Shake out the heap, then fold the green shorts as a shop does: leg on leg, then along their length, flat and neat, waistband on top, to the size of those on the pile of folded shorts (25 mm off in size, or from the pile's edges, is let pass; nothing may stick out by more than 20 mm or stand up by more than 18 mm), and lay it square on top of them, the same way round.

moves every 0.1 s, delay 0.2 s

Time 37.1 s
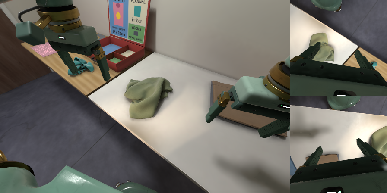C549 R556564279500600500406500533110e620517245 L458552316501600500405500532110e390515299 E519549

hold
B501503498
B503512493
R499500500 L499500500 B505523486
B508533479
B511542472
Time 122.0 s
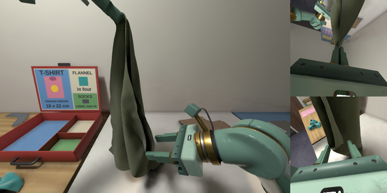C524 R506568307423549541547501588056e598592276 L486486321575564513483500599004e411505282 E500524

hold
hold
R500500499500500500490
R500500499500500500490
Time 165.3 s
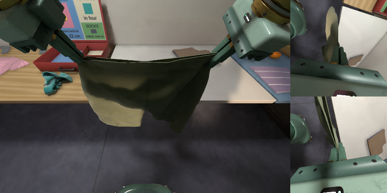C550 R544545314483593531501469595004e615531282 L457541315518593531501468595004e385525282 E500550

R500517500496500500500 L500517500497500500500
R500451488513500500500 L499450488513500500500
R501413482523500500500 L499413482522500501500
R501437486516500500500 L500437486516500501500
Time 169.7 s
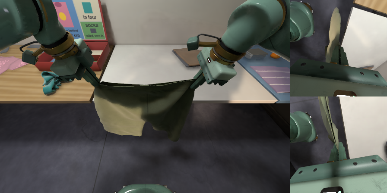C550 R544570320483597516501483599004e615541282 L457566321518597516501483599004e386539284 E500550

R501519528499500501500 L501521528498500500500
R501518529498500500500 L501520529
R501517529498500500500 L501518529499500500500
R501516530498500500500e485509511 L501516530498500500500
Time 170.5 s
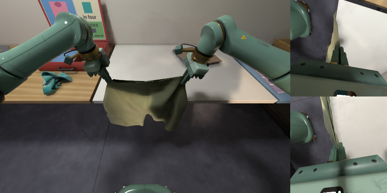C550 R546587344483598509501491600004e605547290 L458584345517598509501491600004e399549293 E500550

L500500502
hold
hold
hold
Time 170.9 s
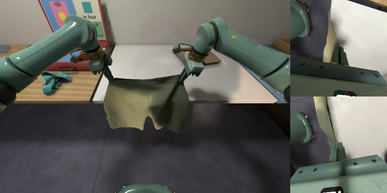C550 R546588348483598509500491600004e603548291 L458585349518598508501492600004e401550294 E500550

hold
hold
hold
hold
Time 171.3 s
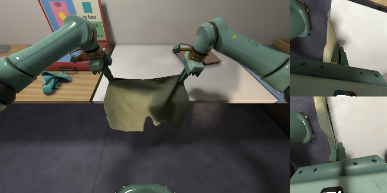C550 R546588348483598509500491600004e603548291 L458585349518598508501491600004e401550294 E500550

B501500500
B502500500
B504500500
B505500500
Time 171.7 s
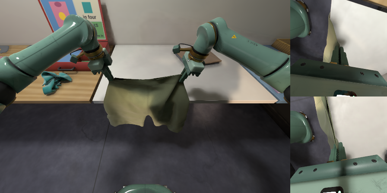C550 R546588348483598509500491600004e603548291 L458585349518598508501491600004e401550294 E500550

B506500500
B507500500
B509500500
B510500500
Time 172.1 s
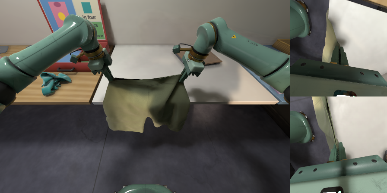C550 R546588348483598509500491600004e603548291 L458585349518598508501491600004e401550294 E500550

B511500500
B512500500
B512500500
B513500501
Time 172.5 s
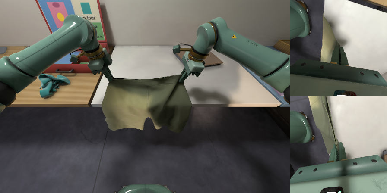C550 R546588348483598509500491600004e603548292 L458585349518598508501491600004e401550295 E500550

B515499501
B516499500
B516500500
B517500500
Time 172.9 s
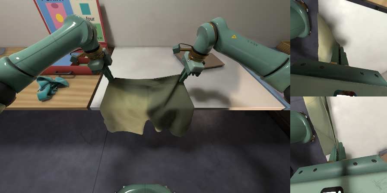C550 R546588348483598509500491600004e603548292 L458585349518598508501491600004e401550295 E500550

B518500500
R501499500 B518500500
B519500500
B520500500
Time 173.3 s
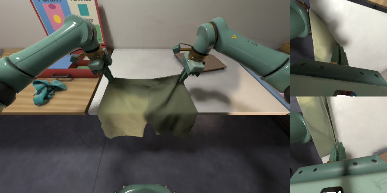C550 R546588348483598509500491600004e603548292 L458585349518598508501491600004e401550295 E500550

B520500501
B520500501
B520499500
B521499500
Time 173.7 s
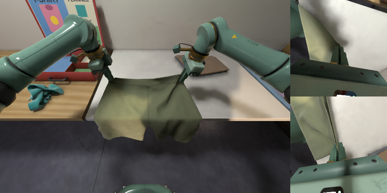C550 R546588348483598509500491600004e603547292 L458585349518598508501491600004e401550295 E500550

B521500500
B521500500
B521500500
B521500500
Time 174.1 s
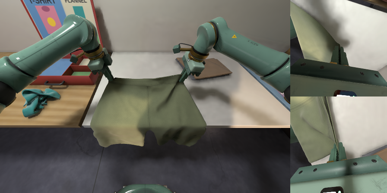C550 R546588348483598509500491600004e603547292 L458585349518598508501491600004e401550295 E500550

B521500500
B520500501
B520500501
B520500500
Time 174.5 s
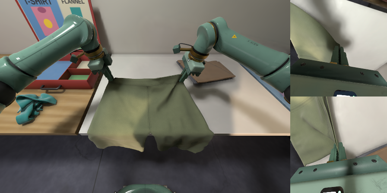C550 R546588348483598509500491600004e603547292 L458585349518598508501491600004e400550295 E500550

B519499500
B519499500
B518500500
B517500500
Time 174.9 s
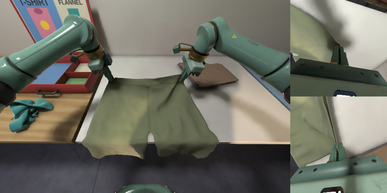C550 R546588348483598509500491600004e603547292 L458585349518598508501491600004e401550295 E500550

B517500500
B517500500
B515500501
B514500501
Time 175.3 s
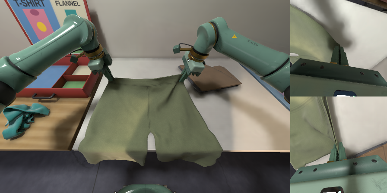C550 R546588348483598509500491600004e603548292 L458585349518598508501491600004e401550295 E500550

B514500500
B513500500
B511500500
B510500500
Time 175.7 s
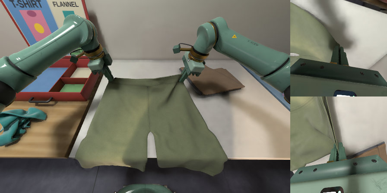C550 R546588348483598509500491600004e603548292 L458585349518598508501491600004e401550295 E500550

B509500500
B508500500
B508500500
B506499500
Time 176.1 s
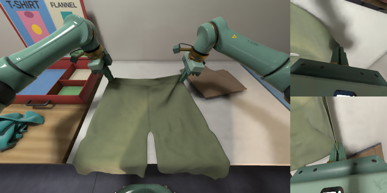C550 R546588348483598509500491600004e603547291 L458585349518598508501491600004e401550294 E500550

B504499500
B504500500
hold
hold
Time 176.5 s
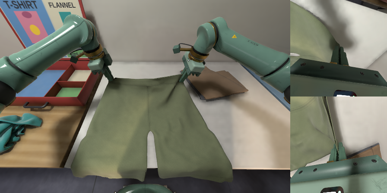C550 R546588348483598509500491600004e603547291 L458585349517598508501491600004e400550294 E500550

hold
hold
hold
hold
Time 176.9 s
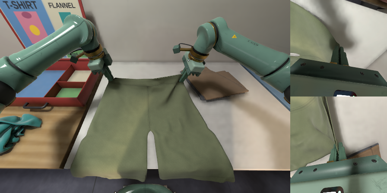C550 R546588348483598509500491600004e603548291 L458585349518598508501491600004e401550294 E500550

hold
hold
hold
hold
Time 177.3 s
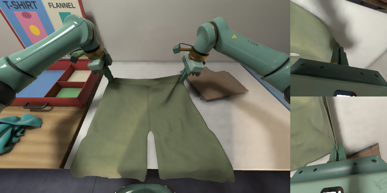C550 R546588348483598509500491600004e603548291 L458585349518598508501491600004e401550294 E500550

hold
hold
hold
hold
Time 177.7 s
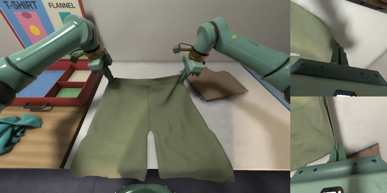C550 R546588348483598509500491600004e603547291 L458585349518598508501491600004e401550294 E500550

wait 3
R500502503 L500503503
R500506508501500500500 L500506508501500501500
R501510513501500499500 L500510514
R501511517501501499500 L500513517501500501500
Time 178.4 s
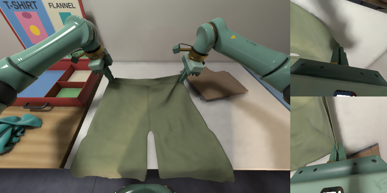C550 R546589350483598509500491600004e602548292 L458587351517598509501491600004e402551295 E500550

R501512518502501499500 L500515519502500501500
R501513518 L500515519502500501500
R500513518502500499500 L500514518502500502500
R500513518502501499500 L500514518
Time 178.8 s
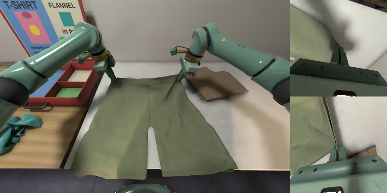C550 R546595358485598510501490599004e597550294 L459593359516598510501490599004e408554297 E500550

R500513518502501499500 L500515518502500501500
R501513518502500499500 L500515519503500501500
R501513518503500498500 L500515519503499502500
R500513518503500498500 L500515519503499502500
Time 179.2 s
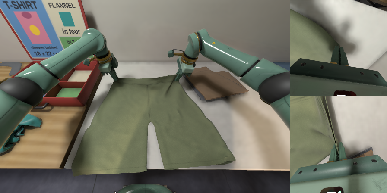C550 R546601366486598512501488599004e591552297 L459600367514598512502488599004e414557299 E500550

R500513518503500499500 L500515518504500502500
R500513517503501499500 L500515517504500502500
R500510514503501499500 L500512514
R500507511502500499500 L500508511502500501500
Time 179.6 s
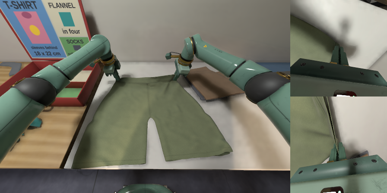C550 R546608374489598516502484599004e583554299 L459607375511598515501484599004e422558301 E500550

R500503506 L500503506
hold
hold
R500499499501500500500
